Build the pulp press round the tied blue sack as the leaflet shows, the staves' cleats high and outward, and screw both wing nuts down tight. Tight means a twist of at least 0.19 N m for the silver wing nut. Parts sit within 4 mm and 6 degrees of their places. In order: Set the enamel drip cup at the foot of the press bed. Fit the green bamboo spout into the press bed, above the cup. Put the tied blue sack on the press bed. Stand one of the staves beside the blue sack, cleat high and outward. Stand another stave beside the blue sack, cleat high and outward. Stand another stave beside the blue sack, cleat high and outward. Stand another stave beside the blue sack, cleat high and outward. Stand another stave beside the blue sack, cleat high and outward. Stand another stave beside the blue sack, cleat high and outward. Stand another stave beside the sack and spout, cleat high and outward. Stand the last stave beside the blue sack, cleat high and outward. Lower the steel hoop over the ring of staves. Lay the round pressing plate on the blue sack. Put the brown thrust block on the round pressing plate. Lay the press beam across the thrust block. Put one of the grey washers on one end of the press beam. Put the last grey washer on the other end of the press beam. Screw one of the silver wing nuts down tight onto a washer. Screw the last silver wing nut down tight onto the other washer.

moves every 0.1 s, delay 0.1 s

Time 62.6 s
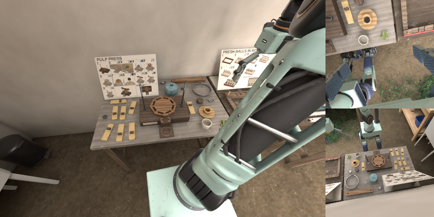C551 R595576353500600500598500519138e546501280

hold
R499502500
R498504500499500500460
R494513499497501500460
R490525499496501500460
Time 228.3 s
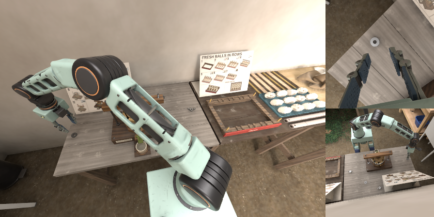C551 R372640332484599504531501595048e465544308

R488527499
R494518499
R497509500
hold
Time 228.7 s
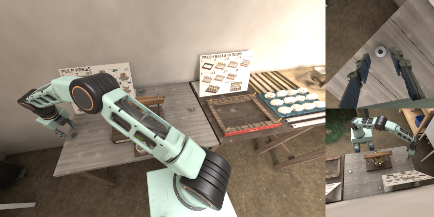C551 R366652331484599505532500595048e458554307

hold
hold
hold
R500503501
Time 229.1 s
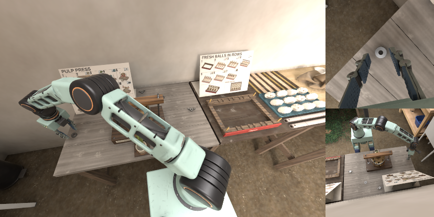C551 R366653331483598505532500595048e458554307

R500505501
R500509501
R500511501
R501513501e498508504
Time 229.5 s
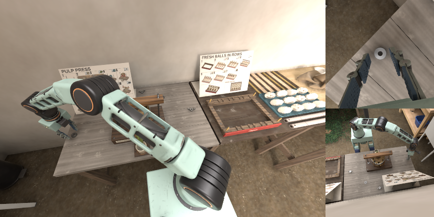C551 R366656331483598505532500595048e458555307

R501512500e499507504
R500508500500501500500
R499504499
hold
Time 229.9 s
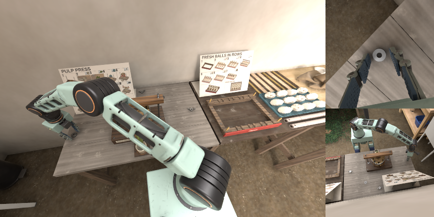C551 R366660331483598506533500594048e457558308

hold
R500500500500500500475
hold
hold
hold
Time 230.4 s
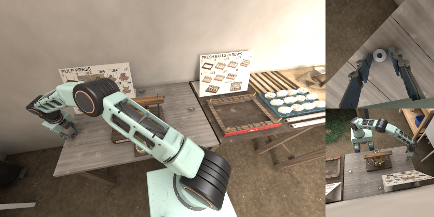C551 R366660331483598506533500594040e457558308

hold
hold
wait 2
R500497500
R501492500
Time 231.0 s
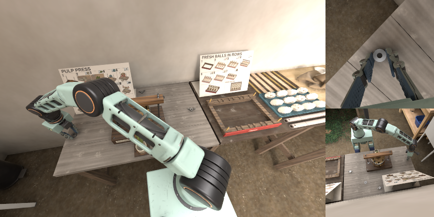C551 R366660331483598506533500594031e457558308

R502484501
R503477501501499500500
R508469501501499499500
R515462501501498498500
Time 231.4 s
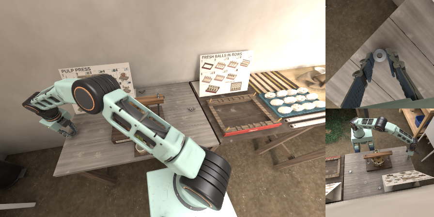C551 R367654331483598506532500595031e459554308

R525457503502497498500
R533456504503495497500
R538455505504494496500
R541453506505493495500
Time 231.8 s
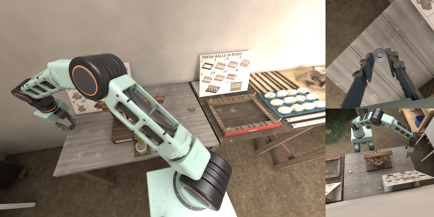C551 R377636332485598509528495596031e468538306

R541453505505491495500
R541453505504489495500
R541453506502488495500
R542452507500487496500
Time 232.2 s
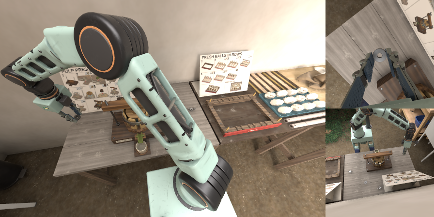C551 R394616335489598515514487598031e483521302

R544454508498487498500
R545457509496488499500
R547463510494489501500
R547469510492490502500
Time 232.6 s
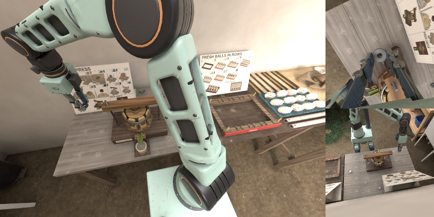C551 R413596338488599512495488599031e501509297

R543480510492491503500
R534493508493493502500
R522505506495496501500
R512511503497498501500
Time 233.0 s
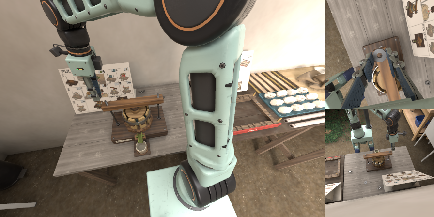C551 R432587342483599500483498598031e515504293

R505511501
R502507501
R501504500
hold
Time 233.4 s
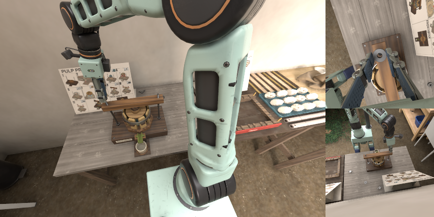C551 R435591343483598497481500598031e516504294

hold
hold
R499501500
R499502501500500499500
R499504501
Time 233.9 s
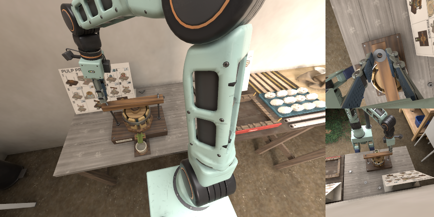C551 R435592343483598497481500598031e516504294

R499505500501500499500
R500508500
R500510500
R500513500
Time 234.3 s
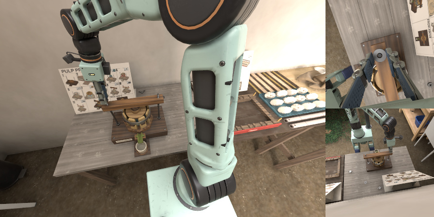C551 R435595343484599498481499598031e515505295

R500514500
R500510500
R500506500
R500503500
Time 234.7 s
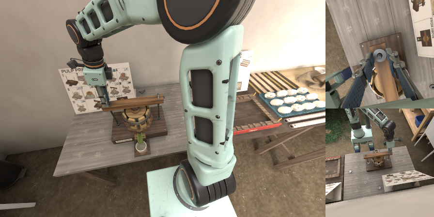C551 R435599343484599497481500598031e515505296

hold
hold
R500500500500500500514
R500500500500500500511
hold
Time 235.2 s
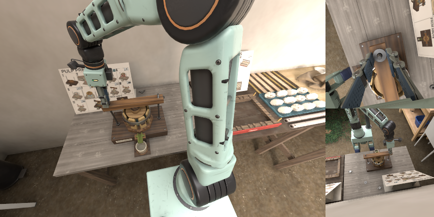C551 R435600343484599498481499598031e515505296

hold
hold
R500497500
R500492500
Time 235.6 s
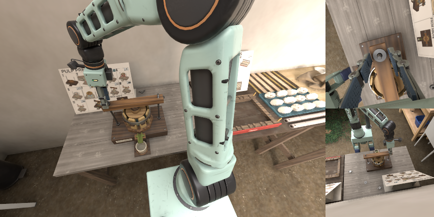C551 R435600343484599498481499598042e515505296

R501485501
R503480504500500500506
R509479511
R515482518
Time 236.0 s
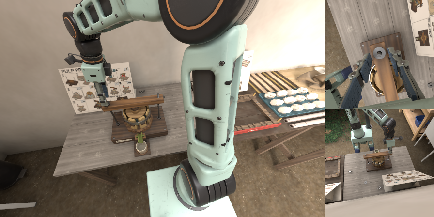C551 R435594344484599498481499598043e515505295

R523491529
R530502537e510505517
R534514542499500499500e510508522
R535521544
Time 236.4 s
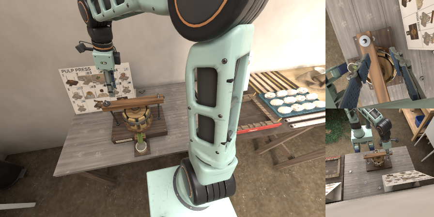C551 R445590355484599497481500598048e519505298

R534527542
R533531540501499499500
R534535538
R533537536501499499500
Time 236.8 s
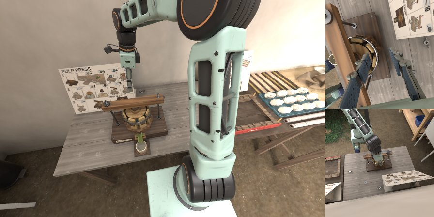C551 R458600372485599496481501598048e522510309

R535538535
R535537534501500500500
R536537533
R536537532501500501500
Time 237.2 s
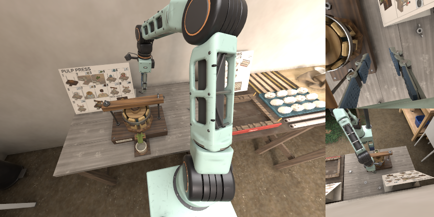C551 R473616387486599497479500598048e527518320

R536538532501501501500
R535538531500501501500
R532539528500501501500
R529539525
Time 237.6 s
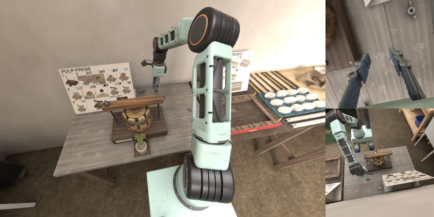C551 R490634403484599496480500598048e533529332

R523535519501501501500
R517530514
R510520509
R505512505
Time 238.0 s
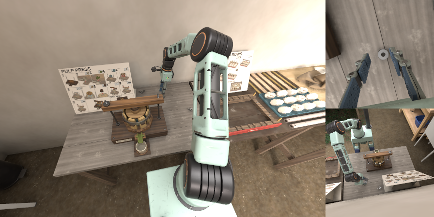C551 R501650412483598496481500598048e538541340

R501505502
R500502500
hold
hold
